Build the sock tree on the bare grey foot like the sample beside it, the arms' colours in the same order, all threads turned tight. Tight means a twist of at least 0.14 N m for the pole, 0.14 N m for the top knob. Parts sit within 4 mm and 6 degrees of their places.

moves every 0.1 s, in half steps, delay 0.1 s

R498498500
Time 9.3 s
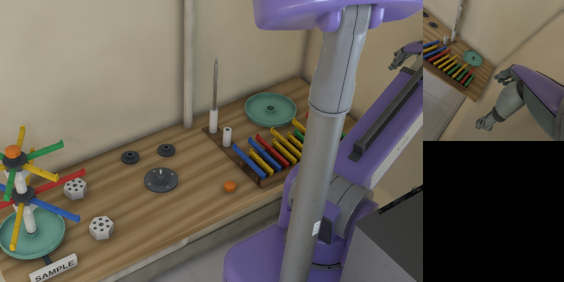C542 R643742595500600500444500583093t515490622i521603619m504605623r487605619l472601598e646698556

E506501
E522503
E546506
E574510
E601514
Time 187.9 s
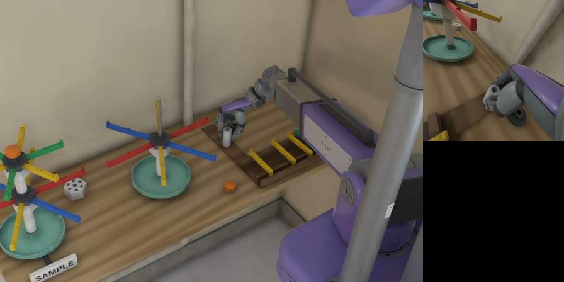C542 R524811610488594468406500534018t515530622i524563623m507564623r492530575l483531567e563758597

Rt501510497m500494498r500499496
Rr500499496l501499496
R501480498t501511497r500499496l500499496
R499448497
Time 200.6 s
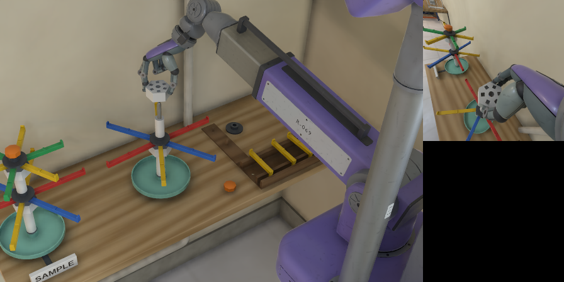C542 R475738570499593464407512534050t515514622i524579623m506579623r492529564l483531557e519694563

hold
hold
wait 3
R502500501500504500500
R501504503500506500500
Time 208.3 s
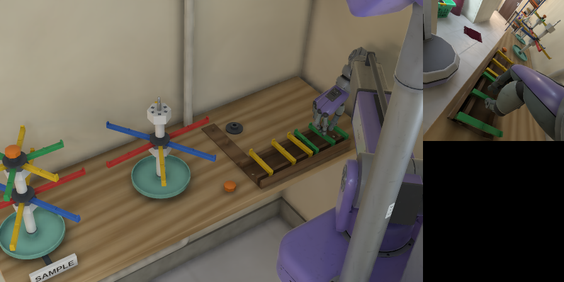C542 R600805613500600500417500445017t515531622i523564623m506563623r491531579l482532570e617749607

R499508497500482500500
R499512497500490500500
R501518498
R501522498500498500500
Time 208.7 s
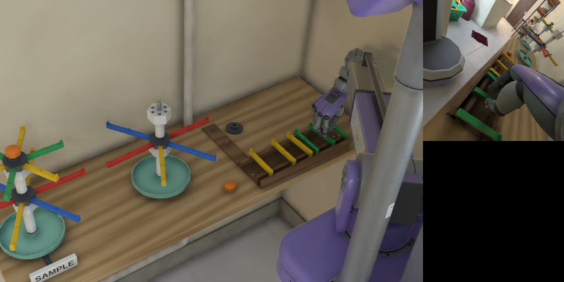C542 R600807612500600500423500436017t515531622i523564623m506563623r491531579l482532570e616750609

R500518500498500499500
R500512500
R500506500
hold
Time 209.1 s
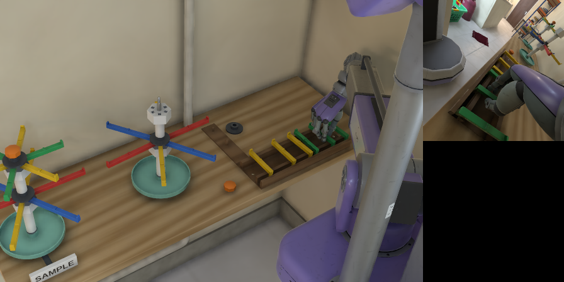C542 R600811612500600500423500436017t515531622i523564623m506563623r491531579l482532570e616754609

hold
Rt500502500i500497500m500499501
R501498498502500501500t500506500i501494499m500496500
Rm500495500
Rt500505500i500495499m500494500
Rt500501499i499499500m500499500
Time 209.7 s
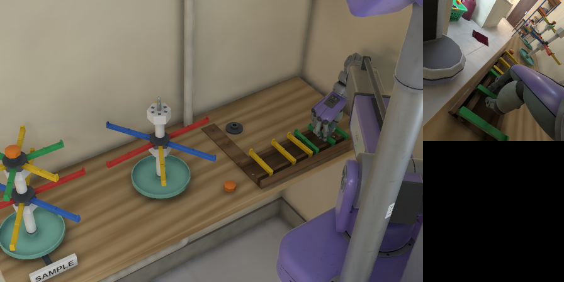C542 R600811612500600500423500436010t515535623i524559622m506561623r491531579l482532570e616754609

Rt501510496i499496499m499496498r500500498l500500499
R500494500t502519492i498492498m499493496r500499496l501499497
R496464498t503523489i498489496m499489494l502499496
R486432496500504500500t503522490r500499496l502499496
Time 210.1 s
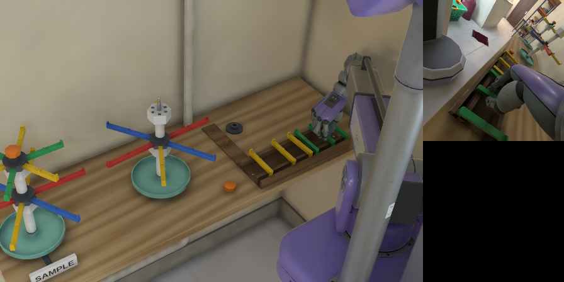C542 R600811612500600500423500436008t515536622i524559622m506559623r491531577l482532569e616754609

R453418488500512500500i498488496r500499496l502499496
R419420481500520500500t502521491r500499496l501499496
R398422478500526500500r500499496l501499496
R392428476500526500500r500499496l501500497
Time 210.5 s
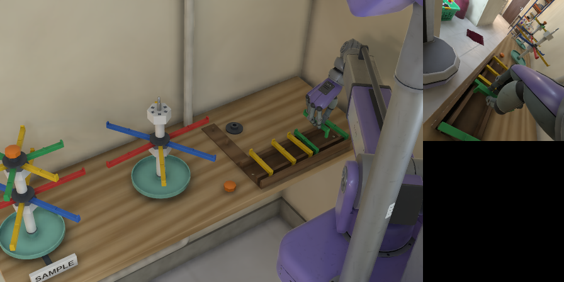C542 R591796611500600501418500442007t515537622i524558622m506559622r492530573l484530563e609741605

R391436475499522502500r500499496l500500497
R386438475499520502500r500499496
R384440476501518503500
R384444475501516503500r500500496l500501498
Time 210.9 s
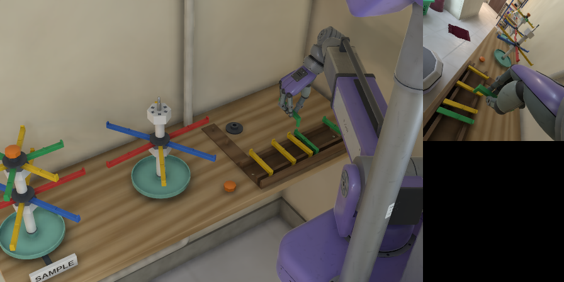C542 R567781606501600500410501457007t515537622i523558622m506559622r492529569l484530559e592729596

R382446474499516502500
R382448474499514502500
R382448476501512503500r500500497
R382448476501512503500
